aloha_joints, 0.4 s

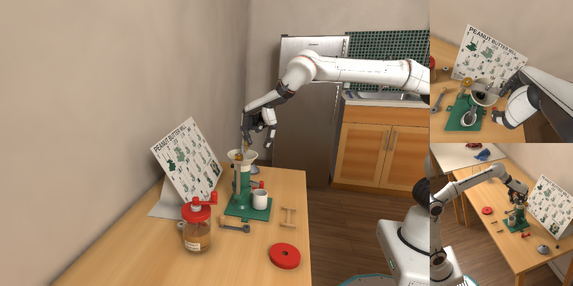R joints -9 5 81 -40 73 13, 661 52 249, -1 -1 -100, 94 -34 0, 26, tips 21 33 176, 22 97 178, 9 62 105, -14 57 94, -30 55 84. Torso joints 305. Base. Camera 546 944 568, 28 -90 -34, -96 -29 -1
[-0.165, 0.085, 1.418, -0.699, 1.281, 0.225, 0.19, 0.021, 0.033, 0.176, 0.022, 0.097, 0.178, 0.009, 0.062, 0.105, -0.014, 0.057, 0.094, -0.030, 0.055, 0.084, 0.305, 0.000, 0.000, 0.000]

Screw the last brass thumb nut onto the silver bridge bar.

[-0.154, 0.147, 1.345, -0.691, 1.289, 0.206, 0.21, 0.022, 0.032, 0.176, 0.021, 0.102, 0.178, 0.009, 0.062, 0.105, -0.014, 0.058, 0.093, -0.030, 0.055, 0.084, 0.305, 0.000, 0.000, 0.000]
